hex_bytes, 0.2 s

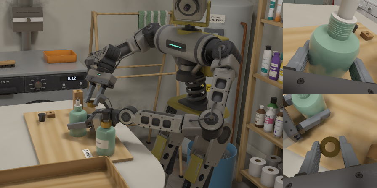R -168 549 1511, -32 82 -48, -83 0 56, 35. L -219 597 1406, -95 26 19, 20 0 98, 63. Base. Camera 653, 1 32 95, 100 -4 0

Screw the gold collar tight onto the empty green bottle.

A4F79C78F8AE7FA703C87800800800800800800859800800800
